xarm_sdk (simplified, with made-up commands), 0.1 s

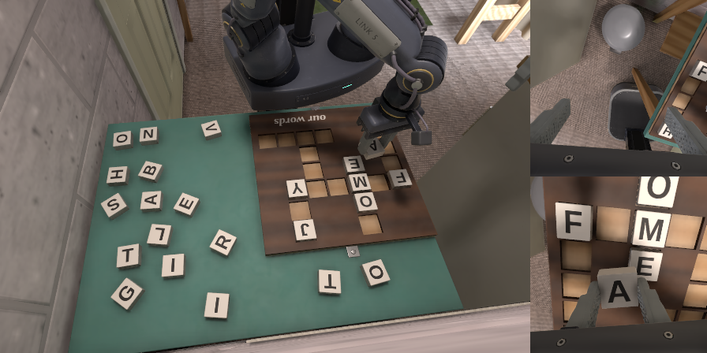R 443 -56 75, -1 0 -100, -9 -100 0, 41. L 501 201 245, 0 0 -100, 0 -100 0, 110. Base. Camera 697 -434 615, -44 20 -88, 38 92 1
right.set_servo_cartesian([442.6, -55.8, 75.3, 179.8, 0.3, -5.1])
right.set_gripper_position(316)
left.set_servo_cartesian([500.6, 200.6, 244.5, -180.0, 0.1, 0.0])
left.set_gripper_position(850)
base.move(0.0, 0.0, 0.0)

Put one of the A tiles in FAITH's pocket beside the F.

right.set_servo_cartesian([468.9, -11.3, 65.5, 180.1, 0.0, -13.6])
right.set_gripper_position(255)
left.set_servo_cartesian([500.9, 200.9, 244.3, -180.0, 0.1, 0.0])
base.move(0.0, 0.1, 0.0)
